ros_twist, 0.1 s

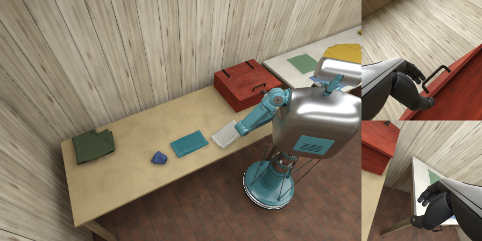R 443 -125 1032, 5 0 -100, 99 15 5, 36, tips 15 21 124, 21 72 125, 4 72 125. L 351 248 1003, 72 30 -62, -59 -21 -78, 46, tips 15 -16 124, 21 -77 125, 4 -78 125. Base. Camera -998 552 2299, 59 17 -78, 23 -97 -4

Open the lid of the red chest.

right_twist: {linear: {x: 0.000, y: 0.000, z: 0.000}, angular: {x: 0.00, y: 0.00, z: 0.00}}
right_gripper: {position: 0.036}
right_thumb: {thumb_x: 0.000, thumb_y: 0.000, thumb_z: 0.000}
right_index: {index_x: 0.000, index_y: 0.000, index_z: 0.000}
right_middle: {middle_x: 0.000, middle_y: 0.000, middle_z: 0.000}
left_twist: {linear: {x: -0.025, y: 0.068, z: -0.021}, angular: {x: 0.19, y: -0.36, z: 0.25}}
left_gripper: {position: 0.047}
left_thumb: {thumb_x: 0.000, thumb_y: 0.000, thumb_z: 0.000}
left_index: {index_x: 0.000, index_y: 0.000, index_z: 0.000}
left_middle: {middle_x: 0.000, middle_y: 0.000, middle_z: 0.000}
cmd_vel: {linear: {x: 0.000, y: 0.000}, angular: {z: 0.00}}
